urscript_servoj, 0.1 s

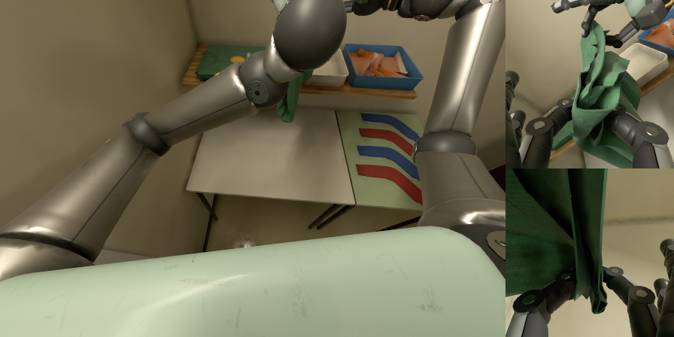R joints 56 40 -2 86 -68 0 60, 726 -266 1511, 71 70 -7, 4 6 100, 0, tips 0 -11 145, 23 78 145, 0 8 148, -23 78 145. L joints 71 -3 -64 112 22 -97 86, 566 -171 1507, 92 -31 -23, -39 -67 -64, 1, tips 0 13 145, 23 -78 145, 0 -7 148, -23 -78 145. Torso joints 942. Base. Head -6 59. Camera 123 -10 1653, 51 -6 -86, -11 -99 0
servoj([0.9690, 0.6984, -0.0337, 1.5039, -1.1877, 0.0005, 1.0396]) # right
rq_move(254) # right
set_thumb([0.000, -0.011, 0.145]) # right
set_index([0.023, 0.078, 0.145]) # right
set_middle([0.000, 0.008, 0.148]) # right
set_ring([-0.023, 0.078, 0.145]) # right
servoj([1.2464, -0.0496, -1.1208, 1.9549, 0.3907, -1.6885, 1.5055]) # left
rq_move(252) # left
set_thumb([0.000, 0.013, 0.145]) # left
set_index([0.023, -0.078, 0.145]) # left
set_middle([0.000, -0.007, 0.148]) # left
set_ring([-0.023, -0.078, 0.145]) # left
set_torso([0.942])
set_base([0.000, 0.000, 0.0000])
set_head([-0.1098, 1.0256])

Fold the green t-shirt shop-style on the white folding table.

servoj([0.9676, 0.6984, -0.0320, 1.5082, -1.1876, -0.0001, 1.0427]) # right
rq_move(255) # right
set_thumb([0.000, 0.023, 0.123]) # right
set_index([0.023, 0.078, 0.146]) # right
set_middle([0.000, -0.041, 0.107]) # right
servoj([1.2470, -0.0489, -1.1207, 1.9585, 0.3905, -1.6905, 1.5058]) # left
rq_move(255) # left
set_thumb([0.000, -0.022, 0.123]) # left
set_middle([0.000, 0.042, 0.107]) # left
